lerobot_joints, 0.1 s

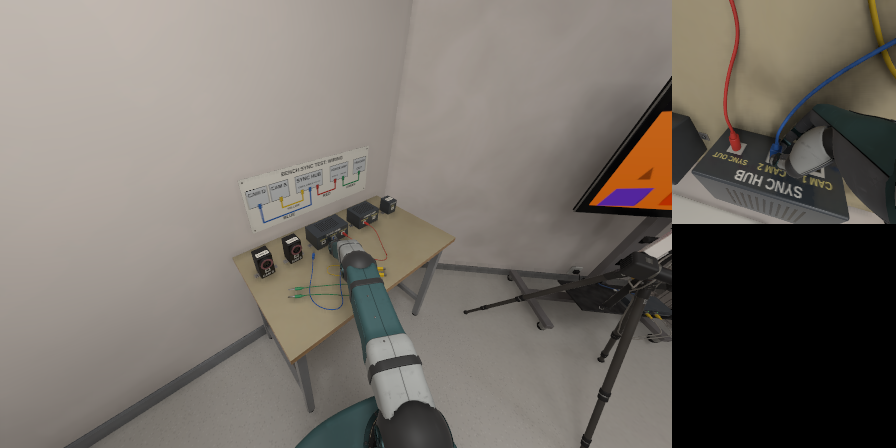R joints 10 80 50 -1 -171, 883 -161 41, 96 -26 -4, 0 13 -99, 0, tips 16 37 124, 16 58 125, 7 45 63. Torso joints 635. Base. Head -20 37. Camera 20 143 822, 76 -27 -59, -34 -94 0
{"j1.pos": 9.7, "j2.pos": 80.0, "j3.pos": 49.6, "j4.pos": -0.7, "j5.pos": -170.9, "grip.pos": 0, "thumb_x.pos": 16.4, "thumb_y.pos": 36.6, "thumb_z.pos": 123.7, "index_x.pos": 16.3, "index_y.pos": 57.5, "index_z.pos": 124.8, "middle_x.pos": 6.9, "middle_y.pos": 45.1, "middle_z.pos": 62.7, "t1.pos": 634.6, "forward.pos": 0.0, "left.pos": 0.0, "turn_left.pos": 0.0, "pan.pos": -19.9, "tilt.pos": 36.6}

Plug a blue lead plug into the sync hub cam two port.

{"j1.pos": 9.7, "j2.pos": 79.7, "j3.pos": 50.0, "j4.pos": -0.9, "j5.pos": -170.9, "grip.pos": 0, "thumb_x.pos": 20.0, "thumb_y.pos": 68.5, "thumb_z.pos": 107.7, "index_x.pos": 21.8, "index_y.pos": 26.7, "index_z.pos": 108.0, "middle_x.pos": 6.9, "middle_y.pos": 45.2, "middle_z.pos": 62.7, "t1.pos": 634.7, "forward.pos": 0.1, "left.pos": 0.0, "turn_left.pos": 0.0, "pan.pos": -20.0, "tilt.pos": 36.6}
